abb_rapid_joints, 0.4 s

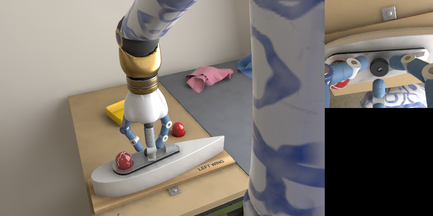R joints -9 2 -2 123 0 55 139, 393 42 931, 0 0 -100, -67 -74 0, 32, tips 0 -24 146, 21 12 146, -21 12 147. Torso joints 444. Base. Camera -39 167 1306, 80 -30 -52, -38 -92 -5
MoveAbsJ [-9.0,2.5,-1.8,122.7,0.2,55.0,139.1], vmax, fine, tool0;
g_MoveTo 31.9;
Set_thumb [0.0,-23.8,146.2];
Set_index [20.8,11.9,146.2];
Set_middle [-21.0,11.9,146.9];
Set_torso [444.0];
Set_base [0.0,0.0,0.0];

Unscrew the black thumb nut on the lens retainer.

MoveAbsJ [-9.8,3.0,-2.4,123.6,-0.1,53.3,164.5], vmax, fine, tool0;
g_MoveTo 21.7;
Set_thumb [0.0,-19.8,146.2];
Set_index [16.8,9.9,146.2];
Set_middle [-15.8,8.8,146.3];
Set_base [0.1,-0.1,0.0];
